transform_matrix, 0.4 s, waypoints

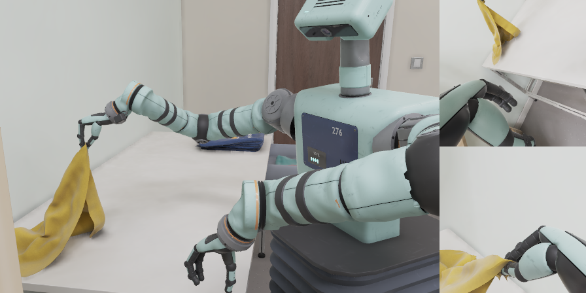R 569 -435 1078, 32 -8 -94, 78 -54 31, 0, tips 12 35 105, 18 39 104, 3 38 105. L 412 91 935, 0 0 -100, -56 83 0, 49, tips 12 -9 105, 18 -70 105, 3 -70 105. Base. Camera 667 692 1359, -39 -88 -25, -91 41 0
right matrix: 0.539 0.778 0.324 0.569 0.835 -0.544 -0.083 -0.435 0.112 0.315 -0.943 1.078; gripper: 0.000; thumb: 0.012 0.035 0.105; index: 0.018 0.039 0.104; middle: 0.003 0.038 0.105
left matrix: -0.827 -0.562 -0.004 0.412 -0.562 0.827 0.000 0.091 0.004 0.002 -1.000 0.935; gripper: 0.049; thumb: 0.012 -0.009 0.105; index: 0.018 -0.070 0.105; middle: 0.003 -0.070 0.105
base: 0.000 0.000 0.000

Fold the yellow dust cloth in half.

right matrix: 0.378 0.819 0.432 0.558 0.920 -0.384 -0.078 -0.401 0.102 0.427 -0.898 1.138; thumb: 0.019 0.074 0.077; index: 0.013 0.014 0.087; middle: 0.005 0.024 0.095
left matrix: -0.827 -0.562 -0.004 0.412 -0.562 0.827 -0.001 0.091 0.004 0.001 -1.000 0.935; thumb: 0.013 -0.008 0.105
